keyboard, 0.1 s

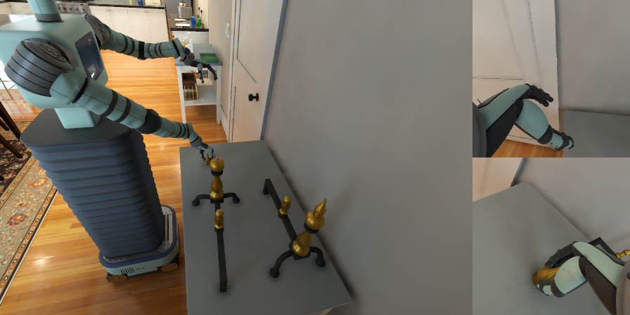R -107 760 880, 0 100 0, 99 0 -11, 25, tips 13 19 104, 18 56 105, 3 56 105. L -112 394 1073, 45 76 -47, -72 0 -69, 69, tips 13 1 104, 18 -81 106, 3 -80 106. Base. Camera 1552, 4 64 77, 100 -6 0

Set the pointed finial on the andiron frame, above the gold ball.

R> x16 thumb 0 2 -1 index 0 -1 -1
